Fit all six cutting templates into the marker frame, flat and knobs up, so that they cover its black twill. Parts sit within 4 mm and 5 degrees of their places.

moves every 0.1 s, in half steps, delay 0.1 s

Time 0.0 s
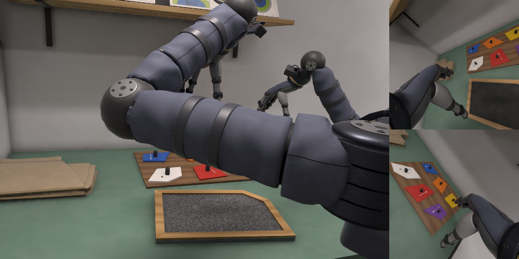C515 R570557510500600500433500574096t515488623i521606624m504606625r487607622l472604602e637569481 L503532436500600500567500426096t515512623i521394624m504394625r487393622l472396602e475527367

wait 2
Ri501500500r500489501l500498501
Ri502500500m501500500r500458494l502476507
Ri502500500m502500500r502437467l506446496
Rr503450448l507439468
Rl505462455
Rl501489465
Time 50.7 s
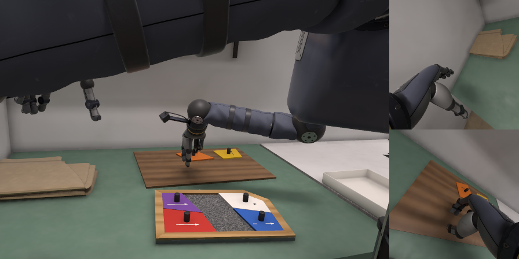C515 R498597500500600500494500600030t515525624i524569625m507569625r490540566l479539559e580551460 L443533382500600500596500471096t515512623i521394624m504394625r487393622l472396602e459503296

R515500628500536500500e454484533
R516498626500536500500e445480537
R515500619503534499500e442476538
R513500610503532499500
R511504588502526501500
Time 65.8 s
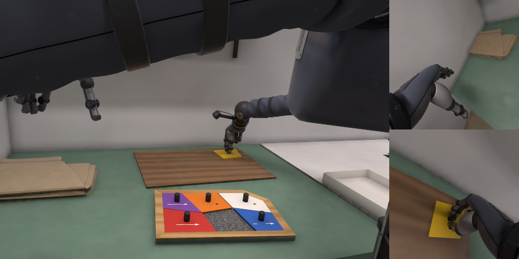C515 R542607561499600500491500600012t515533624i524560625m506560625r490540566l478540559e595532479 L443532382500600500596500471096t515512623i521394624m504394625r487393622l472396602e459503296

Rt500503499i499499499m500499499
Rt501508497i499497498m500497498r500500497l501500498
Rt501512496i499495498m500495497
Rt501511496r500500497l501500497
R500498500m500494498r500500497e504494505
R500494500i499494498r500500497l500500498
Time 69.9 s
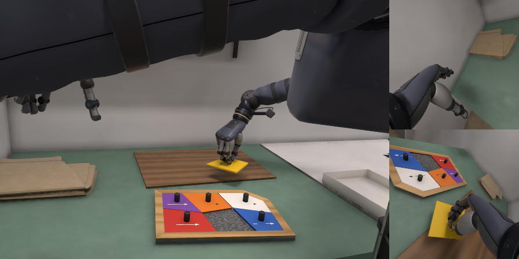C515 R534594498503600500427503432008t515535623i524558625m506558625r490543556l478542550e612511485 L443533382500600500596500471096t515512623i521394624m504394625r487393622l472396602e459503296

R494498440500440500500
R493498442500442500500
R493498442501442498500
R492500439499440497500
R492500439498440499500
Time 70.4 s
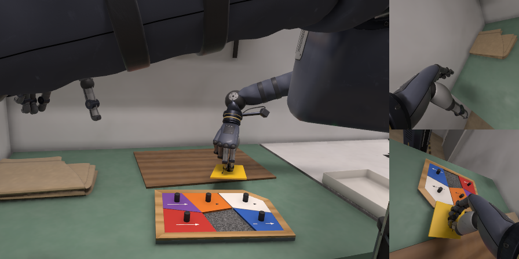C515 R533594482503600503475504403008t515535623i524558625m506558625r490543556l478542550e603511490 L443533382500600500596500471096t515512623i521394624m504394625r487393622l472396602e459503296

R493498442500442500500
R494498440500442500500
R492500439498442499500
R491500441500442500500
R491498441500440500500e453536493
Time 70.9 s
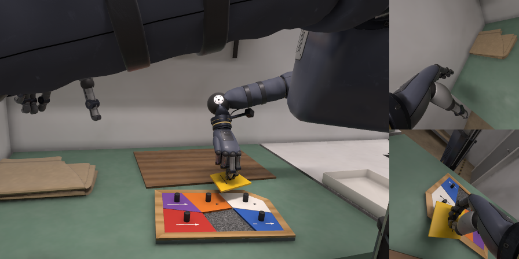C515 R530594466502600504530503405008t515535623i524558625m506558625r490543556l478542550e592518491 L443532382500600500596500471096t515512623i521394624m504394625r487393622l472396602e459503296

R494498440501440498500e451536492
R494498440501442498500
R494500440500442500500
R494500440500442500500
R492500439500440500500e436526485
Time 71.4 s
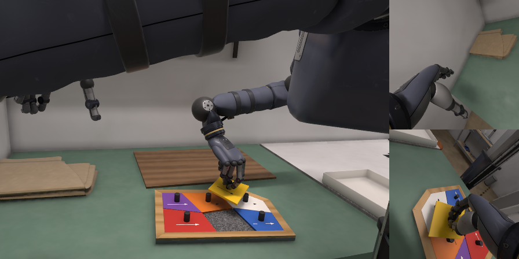C515 R529594450499600505576504435008t515535623i524558625m506558625r490543556l478542550e580528488 L443532382500600500596500471096t515512623i521394624m504394625r487393622l472396602e459503296

R492498439500440500500e423510496
R493500442501442498500e418502498
R494502443500444500500e414500493
R494508448500448500500e418500489
R496514456500454500500e426500484
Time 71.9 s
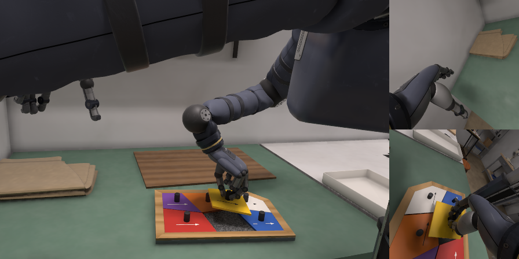C515 R526595434496600505599505485008t515535623i524558625m506558625r490543556l478542550e560532485 L443533382500600500596500471096t515512623i521394624m504394625r487393622l472396602e459503296

R499522467500466500500e439498485
R498530480500480500500e462502486
R499526490498492499500e484506488
R502512497498498499500
hold
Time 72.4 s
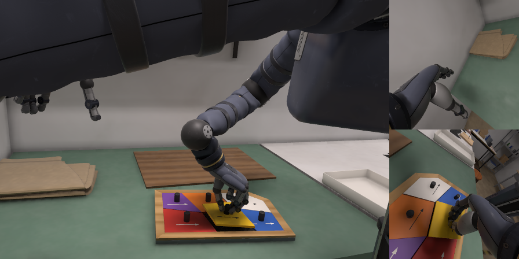C515 R526601428496600504600504507008t515535623i524558625m506558625r490543556l478542550e546532481 L443532382500600500596500471096t515512623i521394624m504394625r487393622l472396602e459503296

R502498501500500500500
hold
hold
R500504500502498501500
R500508500503496502500
R501510498
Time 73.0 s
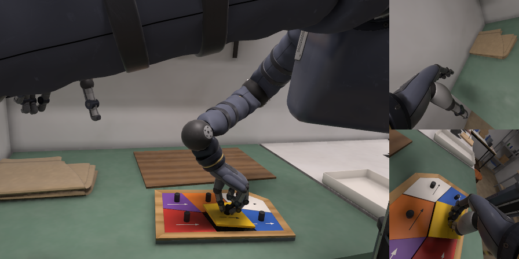C515 R526601428495600504600504508008t515535623i524558625m506558625r490543556l478542550e546533481 L443533382500600500596500471096t515512623i521394624m504394625r487393622l472396602e459503296

R503508499
R507506497
R508502495
R505504496499500497500
R500506500497500493500
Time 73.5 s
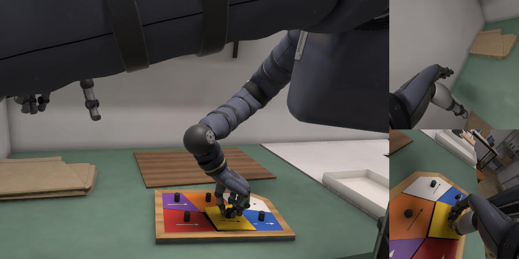C515 R527603427495600505599505509008t515535623i524558625m506558625r490543556l478542550e547534480 L443533382500600500596500471096t515512623i521394624m504394625r487393622l472396602e459503296

R497508501496500491500
R497508501496500491500
R497508501497500493500
R498506499497500493500
hold
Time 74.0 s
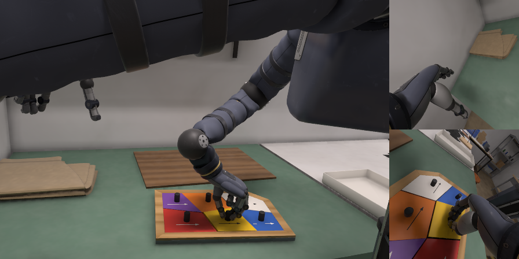C515 R526605427502600502600498509008t515535624i524558625m506557625r490543556l478542550e545534479 L443533382500600500596500471096t515512623i521394624m504394625r487393622l472396602e459503296

hold
R500502500t500508498i499496499m500497499
Rt500503500i500499500m500499500
Rt500499500i500501500m500501500
Rt500498500i500502500m500502500
hold
Rt500499500
R500496500t500497500i500503500m500503500
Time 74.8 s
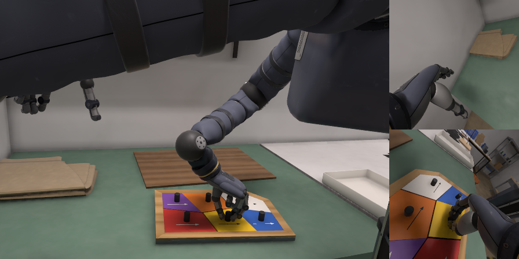C515 R526606427503600502600497509012t515533624i524560625m506560625r490543556l478542550e545535479 L443533382500600500596500471096t515512623i521394624m504394625r487393622l472396602e459503296

R500474500t500488500i500512500m500513500r500498504l500498504
R501446498499500502500t500488500i500513500m500513500r500499504l500499503e491474523
R501416494498500503500m500510500r500498507l501498506e471448534
R505396484498500503500t500496500r500500504l501499502e456434534
R513392459r500500503l500500502e446444517
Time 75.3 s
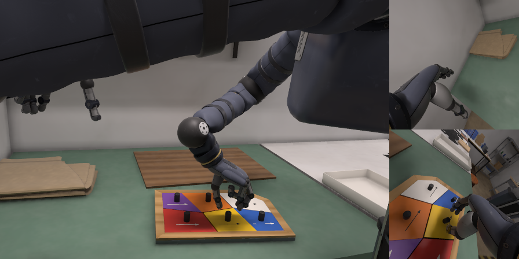C515 R526595427502600501600498509037t515521624i524573625m506573625r490541560l478540554e542529483 L443532382500600500596500471096t515512623i521394624m504394625r487393622l472396602e459503296

R522404432499500502500r500500502l500500502e435466492
R529436408r500500502e434504458
R534470397r500500502e433524437
R529492408l501500502e438522435
R520498435r500499501e456514448
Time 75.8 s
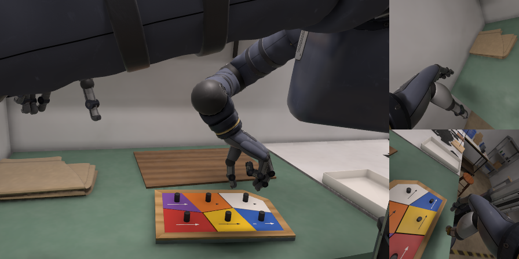C515 R533575408500600500600500509040t515520624i524574625m506574625r490541565l478539558e526524477 L443533382500600500596500471096t515512623i521394624m504394625r487393622l472396602e459503296

R512500465r500499501
R504500489
hold
hold
hold
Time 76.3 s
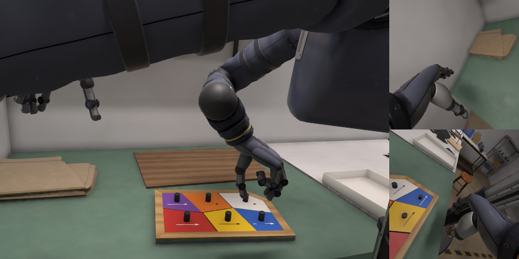C515 R536574399500600500600500509040t515520624i524574625m506574625r490540566l479539559e520526470 L443532382500600500596500471096t515512623i521394624m504394625r487393622l472396602e459503296

hold
hold
hold
hold
hold
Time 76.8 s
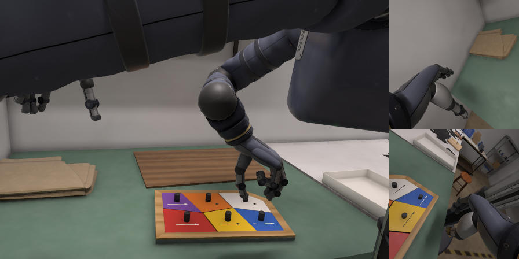C515 R535574399500600500600500509040t515520624i524574625m506574625r490540566l479539559e520526470 L443533382500600500596500471096t515512623i521394624m504394625r487393622l472396602e459503296

hold
hold
hold
hold
hold
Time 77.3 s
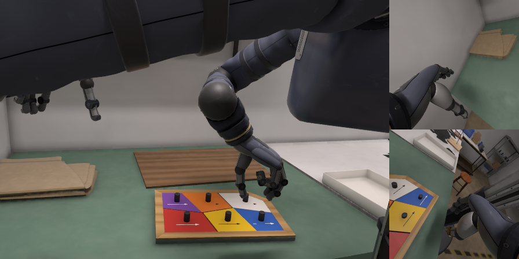C515 R535574399500600500600500509040t515520624i524574625m506574625r490540566l479539559e520526470 L443533382500600500596500471096t515512623i521394624m504394625r487393622l472396602e459503296

done
